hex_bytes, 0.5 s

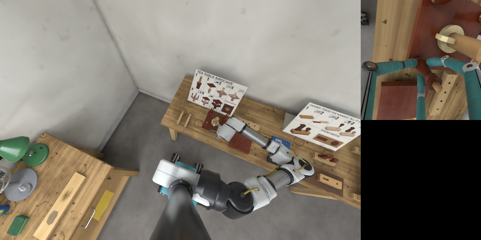R 299 1048 315, 16 94 32, 60 -35 72, 20, tips 0 -13 199, 14 10 199, -15 10 199. Base. Camera 1983, 0 93 36, 100 0 0

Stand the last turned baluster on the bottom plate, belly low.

8017F2801800800800D6480071B82D93D89485D6C0899864800800800
